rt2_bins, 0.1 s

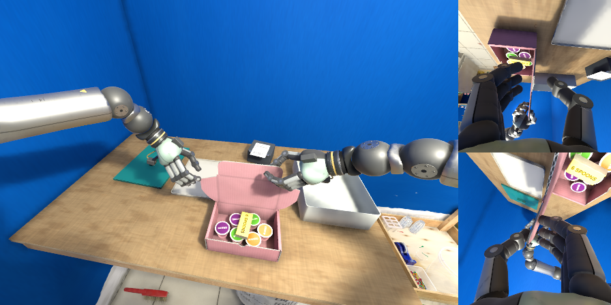R 562 -45 255, 25 82 -51, -89 -1 -46, 12, tips 0 -15 144, 23 15 146, 0 15 146, -23 15 146. L 570 203 202, 1 -61 -79, 100 1 0, 42, tips 0 31 145, 23 -28 146, 0 -29 147, -23 -28 147. Base. Camera 142 15 615, 80 13 -59, 17 -99 0

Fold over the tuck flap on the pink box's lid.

0 125 128 126 129 106 128 234 128 130 127 128 127 127 128 127 127 128 127 127 128 128 128 128 128 128 170 128 128 128 128 128 128 128 128 128 128 128 128 128 128 128
